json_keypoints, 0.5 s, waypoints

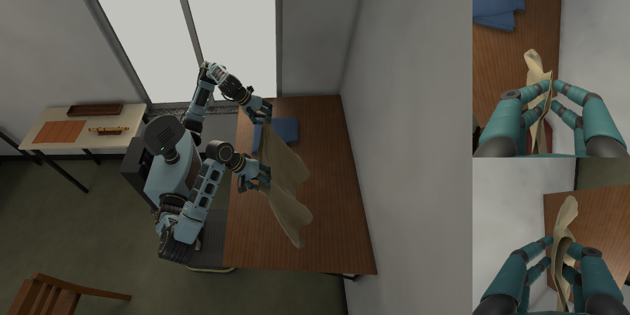R 454 -155 520, 59 0 -81, -81 0 -59, 0, tips 19 -4 132, 19 12 132, -19 7 132, -19 -7 132. L 453 143 519, 58 1 -81, 81 1 58, 0, tips 18 9 129, 19 -7 128, -19 -9 130, -19 5 129. Base. Camera 499 -617 1326, -16 57 -81, 99 9 -13
{"right": {"points": [383.2, -155.2, 616.8, 462.1, -155.2, 525.9, 445.9, -155.2, 514.1], "thumb": [19.4, -3.8, 132.3], "index": [18.6, 11.6, 131.8], "middle": [-18.6, 7.4, 132.5], "ring": [-18.6, -7.4, 132.4]}, "left": {"points": [383.2, 142.6, 616.7, 461.4, 143.3, 525.1, 445.1, 143.2, 513.4], "thumb": [18.3, 9.3, 128.7], "index": [18.6, -6.7, 128.3], "middle": [-18.6, -9.4, 130.2], "ring": [-18.6, 5.0, 129.0]}, "base": [0.0, 0.0, 0.000]}

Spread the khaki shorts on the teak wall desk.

{"right": {"points": [437.7, -156.1, 699.2, 514.9, -155.4, 606.8, 498.5, -155.4, 595.3], "thumb": [18.6, 23.4, 114.1], "index": [18.6, -26.8, 106.0], "middle": [-18.6, -29.9, 104.9], "ring": [-18.6, 29.1, 104.7]}, "left": {"points": [437.2, 143.8, 698.4, 513.9, 143.6, 605.6, 497.5, 143.4, 594.2], "thumb": [18.4, -9.2, 118.9], "index": [18.6, 20.8, 110.4], "middle": [-18.6, 22.0, 109.3], "ring": [-18.6, -20.3, 110.8]}, "base": [0.0, -0.2, 0.000]}
